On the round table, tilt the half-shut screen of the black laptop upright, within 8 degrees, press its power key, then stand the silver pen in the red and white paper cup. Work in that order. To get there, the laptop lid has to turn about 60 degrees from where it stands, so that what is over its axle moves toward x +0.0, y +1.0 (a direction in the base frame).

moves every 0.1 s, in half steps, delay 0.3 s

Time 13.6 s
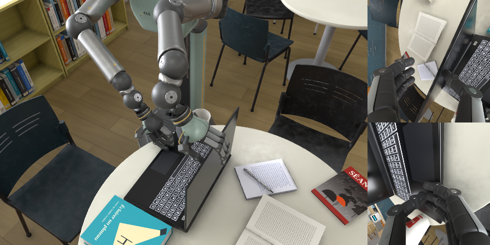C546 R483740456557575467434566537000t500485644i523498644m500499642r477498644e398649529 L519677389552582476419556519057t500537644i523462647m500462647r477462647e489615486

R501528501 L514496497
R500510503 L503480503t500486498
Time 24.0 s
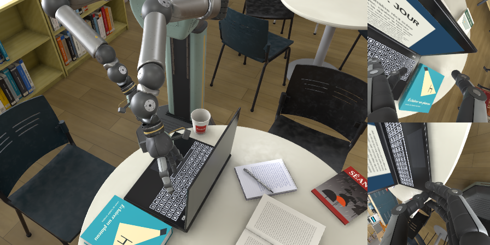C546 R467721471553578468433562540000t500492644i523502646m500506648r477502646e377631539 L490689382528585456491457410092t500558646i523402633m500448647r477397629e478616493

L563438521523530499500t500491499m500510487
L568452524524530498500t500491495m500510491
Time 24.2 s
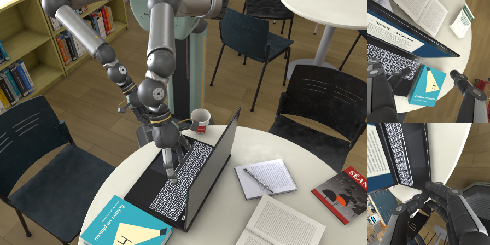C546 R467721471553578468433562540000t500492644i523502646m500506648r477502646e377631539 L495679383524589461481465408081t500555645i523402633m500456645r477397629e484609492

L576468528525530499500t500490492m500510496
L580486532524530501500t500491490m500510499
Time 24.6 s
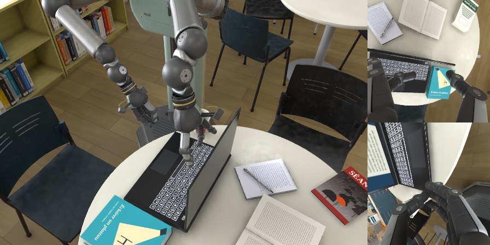C546 R467721471553578468433562540000t500492644i523502646m500506648r477502646e377631539 L509666387518594472460481410057t500544643i523402633m500470631r477397629e498601488

L585544542518524501500t500491495m500504500
L579556539517522502500t500493499m500504500
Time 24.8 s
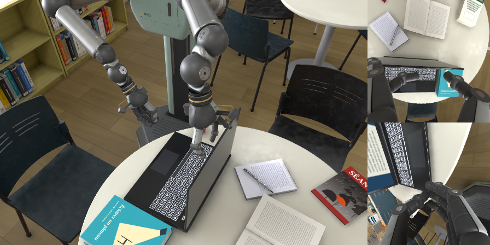C546 R468721471553578468432562540000t500492644i523502646m500506648r477502646e377631539 L518666391514597478450488414044t500538636i523402633m500476631r477397629e506599486

L573566539514520502500t500494500
L570574539511516503500t500493501
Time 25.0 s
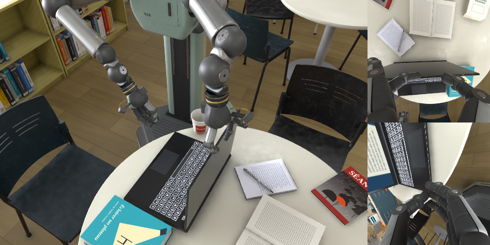C546 R468721471553578468432562540000t500492644i523502646m500506648r477502646e377631539 L528669395512598484441494419036t500532629i523402633m500478631r477397629e510599485

L562578539510514501500t500495500
L556582540510512501500t500496500
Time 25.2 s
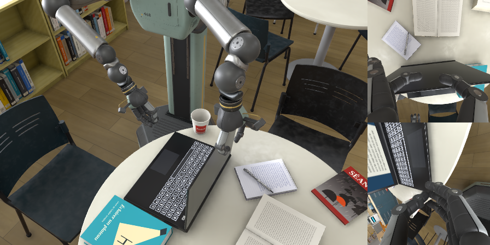C546 R467721471553578468433562540000t500492644i523502646m500506648r477502646e377631539 L536676399510599489435498424030t500528629i523402633m500480631r477397629e513601483

L550586537507510501500t500500499i500496496m500503499
L546590536506508503500t500501500m500500499e509544481
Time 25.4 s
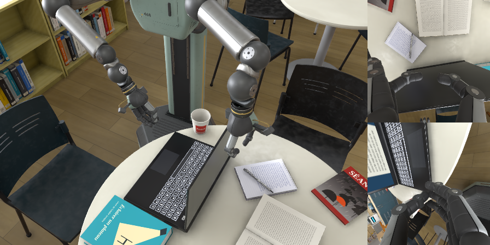C546 R468721471553578468432562540000t500492644i523502646m500506648r477502646e377631539 L544685403508599492431500428026t500524629i523402633m500481631r477397629e513604481

L541592536504506504500t500499500m500499500
L535592536504504504500t500498500
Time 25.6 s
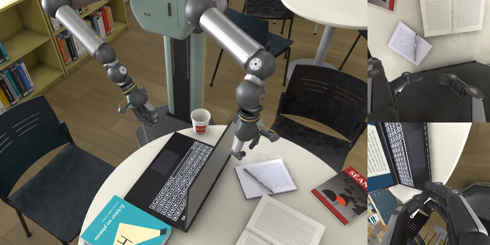C546 R467721471553578468433562540000t500492644i523502646m500506648r477502646e377631539 L550694407507600495427502431024t500523629i523402633m500481631r477397629e514609479

L528596538504504504500i500494494
L519594535502502504500
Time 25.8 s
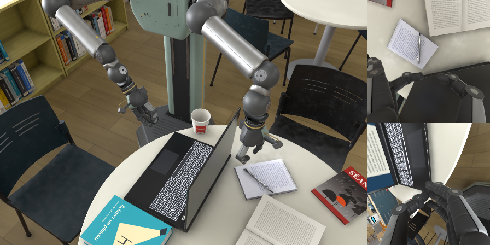C546 R467721471553578468432562540000t500492644i523502646m500506648r477502646e377631539 L555705410506600497425502433023t500523629i523402633m500482630r477397629e514613477

L514588532502500504500i500496496
L506574528i500496496
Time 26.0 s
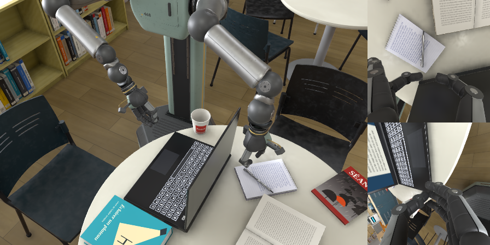C546 R468721471553578468432562540000t500492644i523502646m500506648r477502646e377631539 L559715414504600499424502435023t500522629i523402633m500481630r477397629e515619475

L502552521500500503500
L500532514i500496496
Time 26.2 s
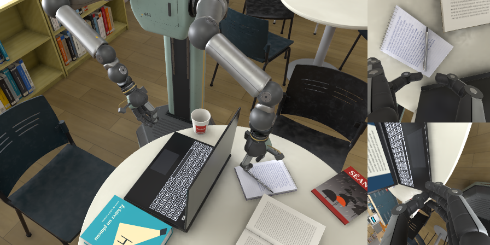C546 R467721471553578468432562540000t500492644i523502646m500506648r477502646e377631539 L560726418502600499424501435023t500521629i523401632m500481630r477397629e516625474

L500512508
hold
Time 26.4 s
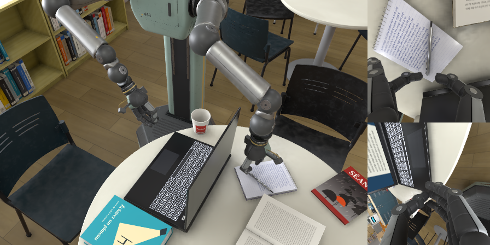C546 R468721471553578468432562540000t500492644i523502646m500506648r477502646e377631539 L561734420501600500424501435023t500521629i523402633m500481630r477397629e516630473

hold
L499496501i500496496
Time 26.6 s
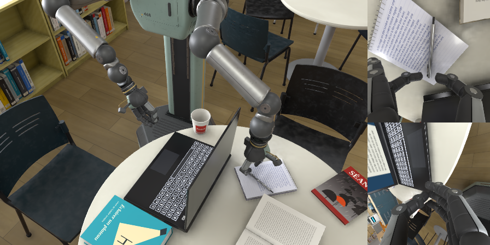C546 R467721471553578468432562540000t500492644i523502646m500506648r477502646e377631539 L561737421500600500424500435023t500521629i523402633m500481630r477397629e516632472

hold
L499496501
L496496502i500494494
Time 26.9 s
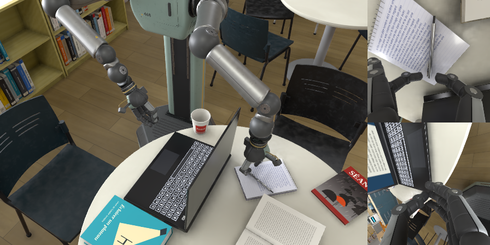C546 R467721471553578468433562540000t500492644i523502646m500506648r477502646e377631539 L561737421500600500424500435023t500521629i523402633m500481630r477397629e516632472

hold
Li500496496
Li500496496
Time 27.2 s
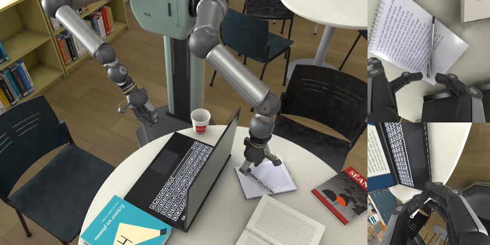C546 R467721471553578468432562540000t500492644i523502646m500506648r477502646e377631539 L561737421500600500424500435023t500521629i523402633m500481630r477397629e516632472

hold
L500502503i500496496
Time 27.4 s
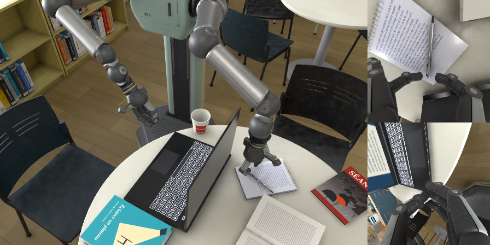C546 R467721471553578468433562540000t500492644i523502646m500506648r477502646e377631539 L561736421500600500424500435023t500521629i523402633m500481630r477397629e516632472

L497514506500498500500
L494524506
L494524506
L497520506i500496496
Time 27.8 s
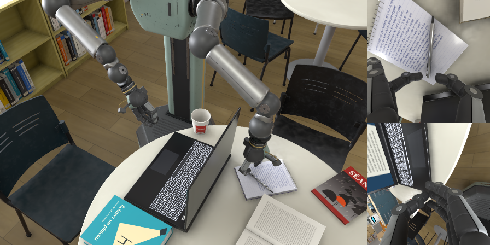C546 R467721471553578468432562540000t500492644i523502646m500506648r477502646e377631539 L561737421500600500424500435023t500521629i523402633m500481630r477397629e516632472

L499518504
L499516501
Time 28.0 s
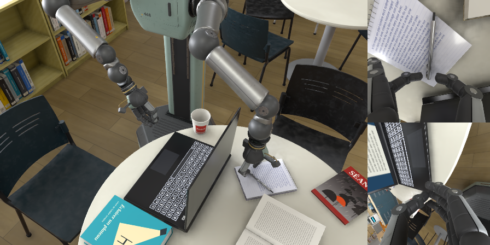C546 R467721471553578468432562540000t500492644i523502646m500506648r477502646e377631539 L560740421500600500425500434023t500521629i523402633m500481630r477397629e516634472

L499514501
L500512503i500496496
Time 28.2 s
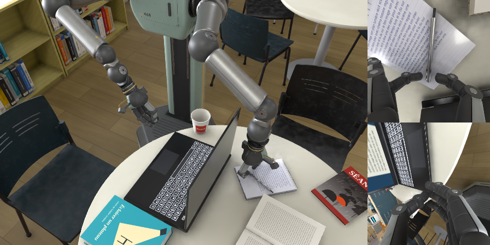C546 R467721471553578468432562540000t500492644i523502646m500506648r477502646e377631539 L560742422500600500425500434023t500521629i523402633m500481630r477397629e516636472

hold
Li500497497
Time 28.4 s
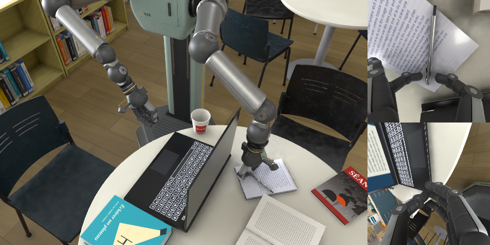C546 R467721471553578468432562540000t500492644i523502646m500506648r477502646e377631539 L560744422500600500425500434023t500521629i523402633m500481630r477397629e516637472

L500498503i500496497
Li500495496
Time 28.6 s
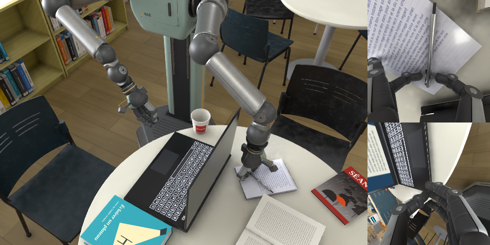C546 R467721471553578468432562540000t500492644i523502646m500506648r477502646e377631539 L560746422500600500425500434023t500521629i523402633m500481630r477397629e517638472

hold
Li500496496
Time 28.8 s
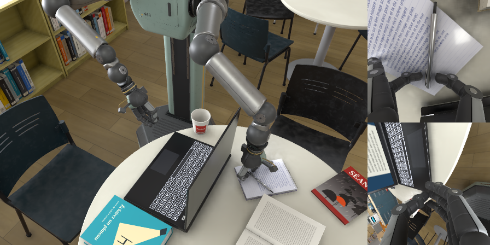C546 R467721471553578468432562540000t500492644i523502646m500506648r477502646e377631539 L560746422500600500425500434022t500521629i523402633m500481630r477397629e517639472

Li500498498
L500498503500498500500t500499500i500499499
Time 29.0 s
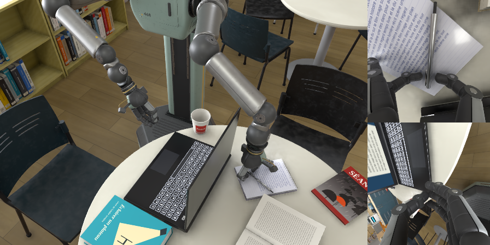C546 R467721471553578468433562540000t500492644i523502646m500506648r477502646e377631539 L560746422500600500425500434022t500521629i523399631m500481630r477397629e517639472

hold
hold
